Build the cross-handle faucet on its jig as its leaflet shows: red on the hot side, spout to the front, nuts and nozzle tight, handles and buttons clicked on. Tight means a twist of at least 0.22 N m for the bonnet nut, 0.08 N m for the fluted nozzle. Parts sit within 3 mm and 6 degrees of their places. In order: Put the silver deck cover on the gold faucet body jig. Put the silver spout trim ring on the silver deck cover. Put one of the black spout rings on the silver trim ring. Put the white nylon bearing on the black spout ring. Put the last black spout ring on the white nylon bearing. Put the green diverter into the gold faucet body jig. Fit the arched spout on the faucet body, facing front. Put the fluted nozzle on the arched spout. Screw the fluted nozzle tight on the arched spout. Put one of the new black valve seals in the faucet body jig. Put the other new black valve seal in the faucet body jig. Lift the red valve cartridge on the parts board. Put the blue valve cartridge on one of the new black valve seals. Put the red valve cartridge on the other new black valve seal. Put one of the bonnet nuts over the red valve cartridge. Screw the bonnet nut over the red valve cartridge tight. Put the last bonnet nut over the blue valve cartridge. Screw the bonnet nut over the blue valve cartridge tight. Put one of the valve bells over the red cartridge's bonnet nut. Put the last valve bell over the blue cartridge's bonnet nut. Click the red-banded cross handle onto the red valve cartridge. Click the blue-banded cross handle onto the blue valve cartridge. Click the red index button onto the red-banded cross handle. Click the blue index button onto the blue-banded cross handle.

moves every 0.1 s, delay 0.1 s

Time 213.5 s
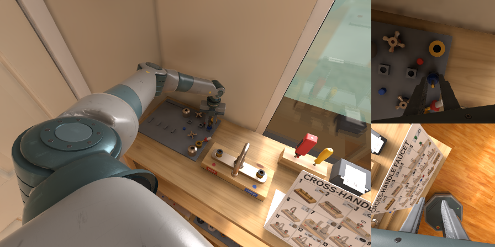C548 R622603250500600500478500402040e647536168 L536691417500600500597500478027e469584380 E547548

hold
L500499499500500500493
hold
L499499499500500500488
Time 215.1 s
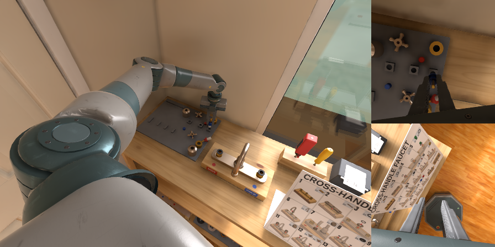C548 R622603250500600500478500402040e647536168 L536683417500600500597500478016e466580382 E547548

L523478461
L528473452
L531470446
L532469444e516488502
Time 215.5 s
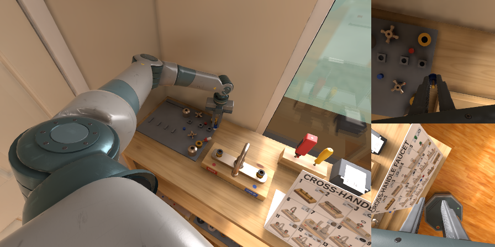C548 R622603250500600500478500402040e647536168 L543677406500600501597500478016e467578382 E547548

L533469443e521487502
L533469443e525488501
L533471442499501500500e527493499
L534474443e531496497
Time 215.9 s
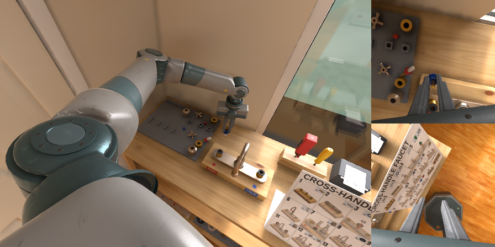C548 R622603250500600500478500402040e647536168 L553667388500600501597500478016e471574383 E547548

L539482444e540501494
L544490448e548503491
L550496452
L554498456
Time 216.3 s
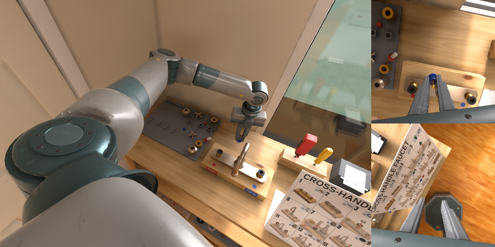C548 R622603250500600500478500402040e647536168 L566662371500600500597500477016e482573382 E547548

L552498454
L545499450
L531503442
L518508439
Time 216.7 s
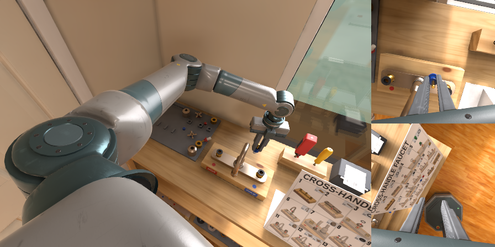C548 R622603250500600500478500402040e647536168 L581662357500600500597500477016e499575377 E547548

L508514445
L502518457
L500515474
hold
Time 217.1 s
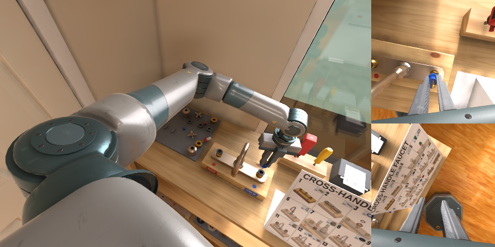C548 R622603250500600501478501402040e647536168 L585667340500600500597500477016e507579372 E547548

hold
hold
hold
hold
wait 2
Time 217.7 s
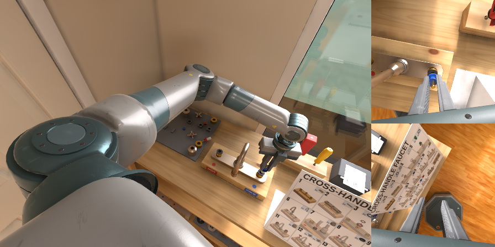C548 R622603250500600500478500402040e647536168 L585668338500600500597500477016e508581371 E547548

L498499500
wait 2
L498500501
L498502501
L498506501
L498509500
L498511500
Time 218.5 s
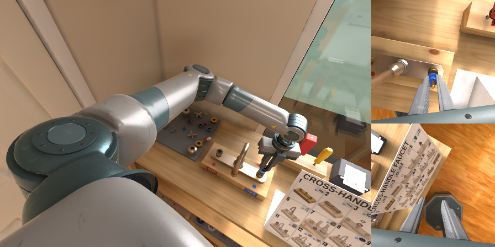C548 R622603250500600500478501402040e647536168 L585669339500600500597500477016e508581371 E547548

L499510500
L499507500
hold
hold
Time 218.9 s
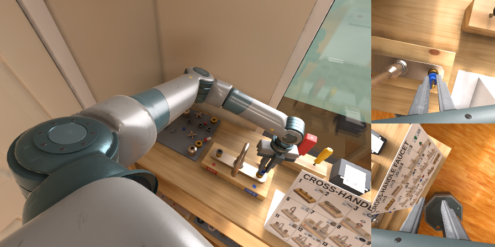C548 R622603250500600500478500402040e647536168 L585672339500600500597500477016e508583370 E547548

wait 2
L499505500
L499510500
L498512500
L499509500
